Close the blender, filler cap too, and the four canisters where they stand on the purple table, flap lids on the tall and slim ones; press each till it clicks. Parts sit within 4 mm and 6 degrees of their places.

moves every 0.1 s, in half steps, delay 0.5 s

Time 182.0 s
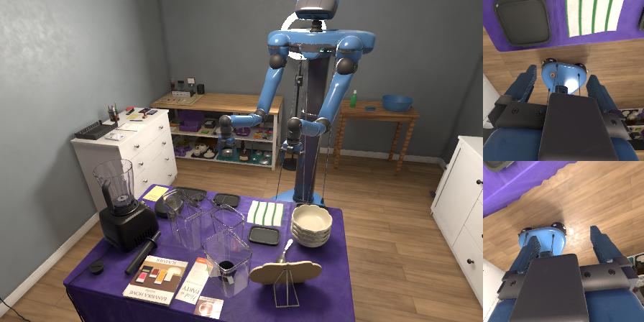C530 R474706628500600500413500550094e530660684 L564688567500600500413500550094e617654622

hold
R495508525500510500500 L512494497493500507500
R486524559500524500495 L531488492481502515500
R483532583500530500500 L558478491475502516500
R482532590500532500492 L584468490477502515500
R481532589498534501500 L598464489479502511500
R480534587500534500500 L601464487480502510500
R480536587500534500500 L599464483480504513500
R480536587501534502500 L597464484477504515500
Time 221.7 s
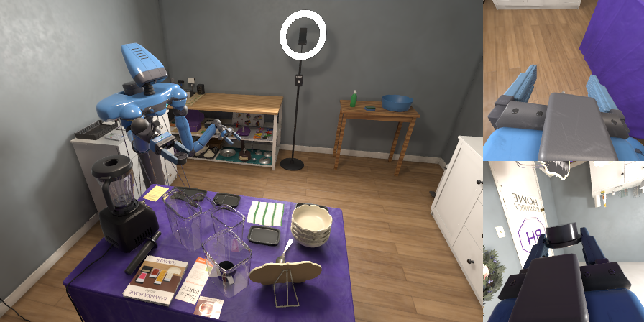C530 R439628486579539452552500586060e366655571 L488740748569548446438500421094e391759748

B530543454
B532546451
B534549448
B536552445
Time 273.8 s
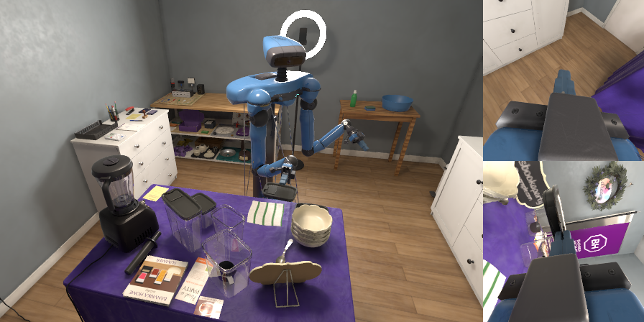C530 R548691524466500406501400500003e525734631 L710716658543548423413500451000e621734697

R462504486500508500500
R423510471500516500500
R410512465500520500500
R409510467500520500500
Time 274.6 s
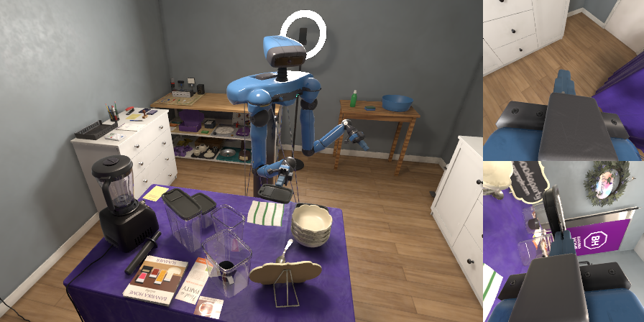C530 R534692518458500409500400500003e525734630 L710716658543548423413500451000e620734696

R412512466498520499500
R412510466498520499500
R411510468499520502500
R417510471500518500500
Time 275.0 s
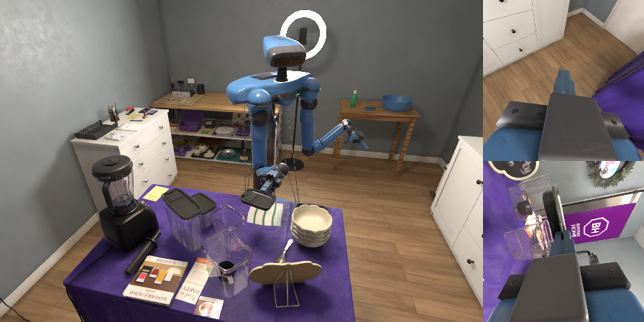C530 R517694512446501416500400499003e526734626 L710716658543548423413500451000e620734696

R449506482500510500500
R483500493500504500500
R500498500
hold
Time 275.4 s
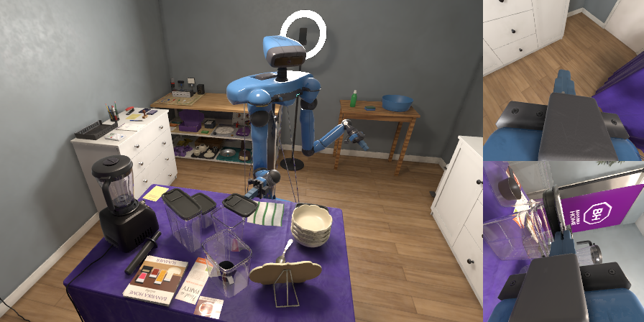C530 R495697503433500426500400500003e526733618 L710716658543548423413500451000e620734696

R502502501
R500514500
R500526500500498500500
R500524500502498499500
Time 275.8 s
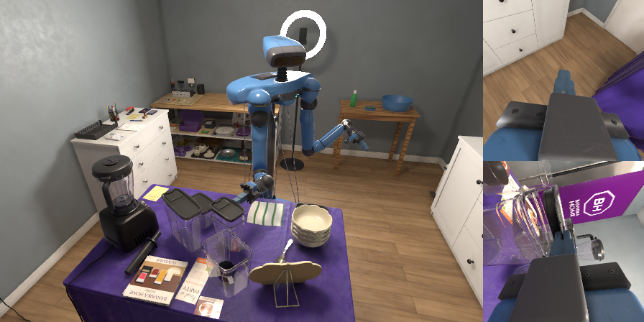C530 R489698501429500429500400500003e526733615 L710716658543548423413500451000e620734696

R500520500505500497500
R500518500505500495500
R500516500503500495510
R500510500503500497508
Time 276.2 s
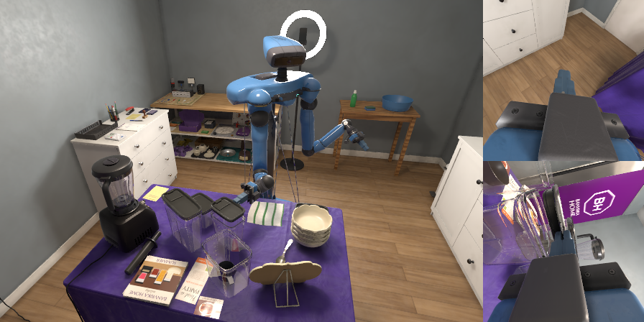C530 R489700501429500429500400500003e526733616 L710716658543548423413500451000e620734696

hold
hold
hold
hold
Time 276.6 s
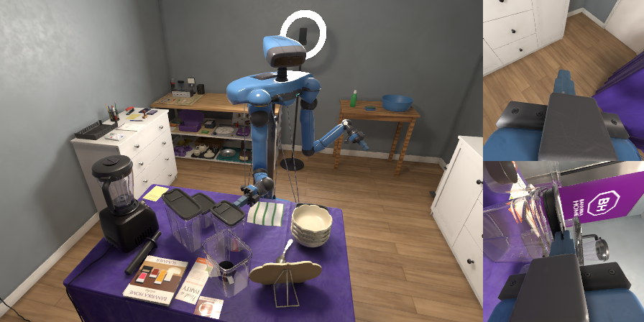C530 R489705501430504429497400497003e526733617 L710716658543548423413500451000e620734696

hold
hold
R499500502
R506500508
R513500514
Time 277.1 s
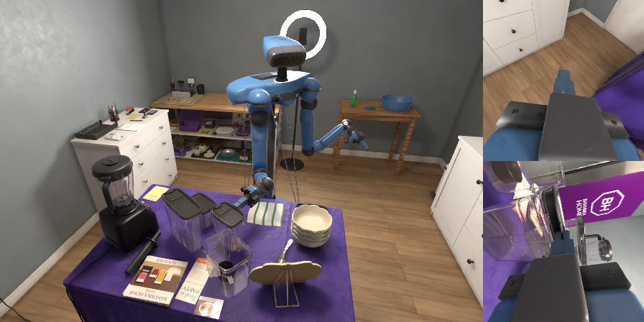C530 R489706501430506429496400495003e526733617 L710716658543548423413500451000e620734696

R516500517
R514498516
R508498508
hold
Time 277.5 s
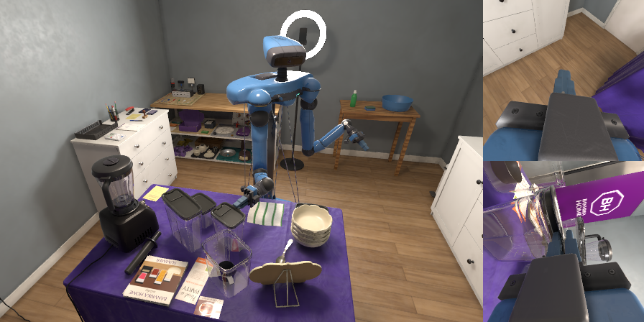C530 R489706501430506429497400496011e526733617 L710716658543548423413500451000e620734696

R500500500
hold
hold
hold
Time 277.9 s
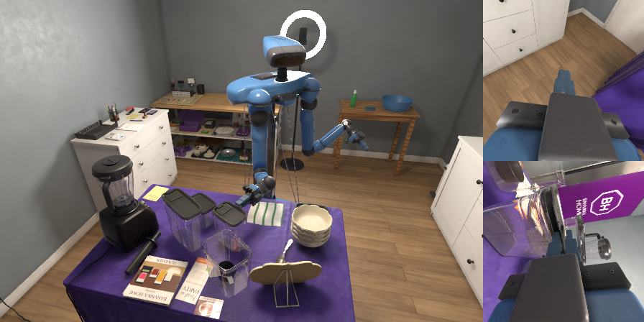C530 R492706505430506429497400496011e526734620 L710716658543548423413500451000e620734696

R495482497508502492489
R487468488517502482500
R473476470521500477500
R458496456523500477500
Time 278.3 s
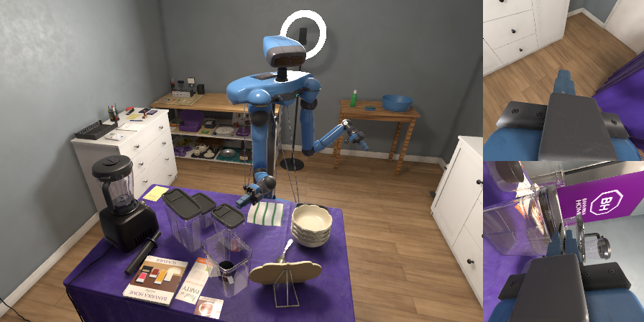C530 R492706505430506429497400496011e526734620 L710716658543548423413500451000e620734696

R451506452525500478500
R452510454523500477500
R468518471515500483500
R488528491
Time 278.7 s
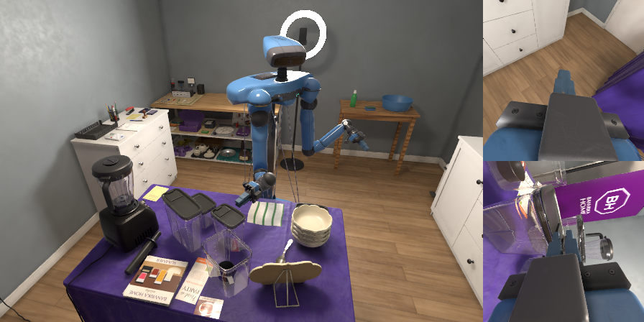C530 R489701501431521431485402485000e526732610 L710716658543548423413500451000e620734696

R498532499502500499500
R499530502
R500538500
R500548500
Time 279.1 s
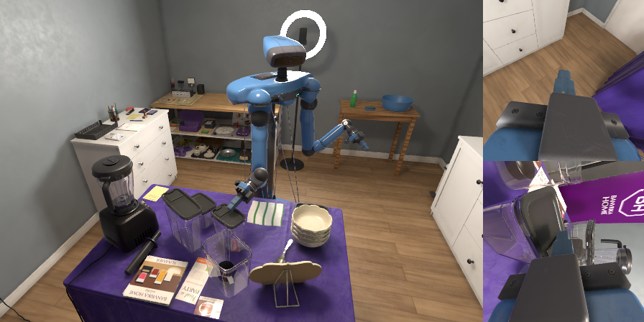C530 R480704492436541436471409471000e522727595 L710716658543548423413500451000e620734696

R500548500
R498542499
R498526499
R498504499
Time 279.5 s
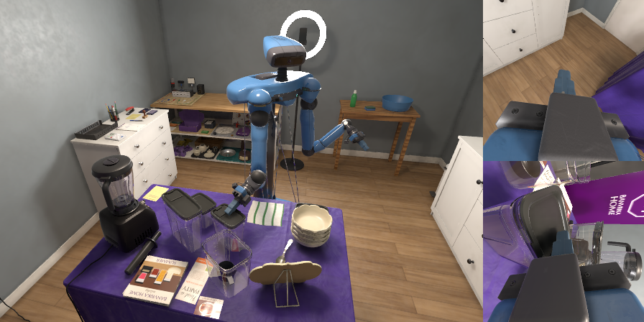C530 R480707492435540435472408472000e522727597 L710716659543548423413500451000e620734696

R500486500
R500470500
R499470502
hold
